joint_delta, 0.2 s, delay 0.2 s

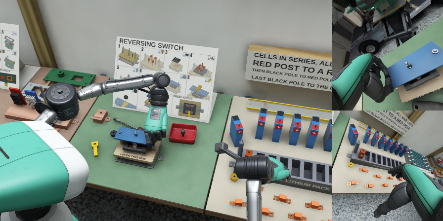R joints 73 65 -39 109 -113 90 -147, 536 -308 1069, 0 0 -100, 100 0 0, 96, tips 15 -12 123, 21 106 124, 4 106 125, -13 107 122, -28 104 102. L joints 104 22 -100 55 131 -103 -115, 530 118 947, 0 0 -100, 87 50 0, 0, tips 18 -35 107, 19 -55 108, 6 -45 62, -10 -42 56, -22 -42 51. Torso joints 224. Base. Camera -41 -550 1926, 50 52 -69, 68 -73 -5

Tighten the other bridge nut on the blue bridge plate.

R498500499501499499501500 L497437494444439406324500t502484490i503514490m500501501r500501501l501500500 T501 B500500500
